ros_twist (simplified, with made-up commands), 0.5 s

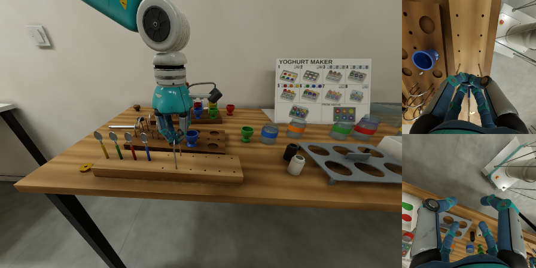R 388 -299 192, 1 1 -100, -2 100 1, 59, tips 0 -36 123, 36 0 123, 0 36 123, -36 0 123. L 395 207 106, 0 1 -100, -42 -91 -1, 0, tips 0 4 123, 6 0 124, 0 -5 125, -5 0 124. Base. Head 24 30. Camera 159 37 284, 79 35 -50, 41 -91 0

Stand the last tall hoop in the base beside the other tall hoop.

right_twist: {linear: {x: 0.000, y: 0.000, z: 0.000}, angular: {x: 0.00, y: 0.00, z: 0.00}}
right_gripper: {position: 0.059}
right_thumb: {thumb_x: 0.000, thumb_y: 0.000, thumb_z: 0.000}
right_index: {index_x: 0.000, index_y: 0.000, index_z: 0.000}
right_middle: {middle_x: 0.000, middle_y: 0.000, middle_z: 0.000}
right_ring: {ring_x: 0.000, ring_y: 0.000, ring_z: 0.000}
left_twist: {linear: {x: -0.001, y: 0.000, z: 0.036}, angular: {x: 0.00, y: 0.00, z: 0.00}}
left_gripper: {position: 0.000}
left_thumb: {thumb_x: 0.000, thumb_y: 0.000, thumb_z: 0.000}
left_index: {index_x: 0.000, index_y: 0.000, index_z: 0.000}
left_middle: {middle_x: 0.000, middle_y: 0.004, middle_z: -0.006}
left_ring: {ring_x: 0.000, ring_y: 0.000, ring_z: 0.000}
cmd_vel: {linear: {x: 0.000, y: 0.000}, angular: {z: 0.000}}
head: {pan: 0.00, tilt: 0.00}
